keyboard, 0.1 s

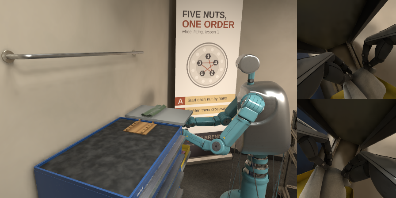R 143 658 1500, -65 73 -19, -74 -58 34, 0, tips 11 48 122, 21 47 124, 4 57 127. L 115 655 1435, -31 73 60, 74 59 -33, 0, tips 17 -40 125, 22 -54 126, 4 -51 126. Base. Camera 1439, 0 24 97, 100 1 0

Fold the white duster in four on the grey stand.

R> d6 r1 s2 L> d6 r1 s3
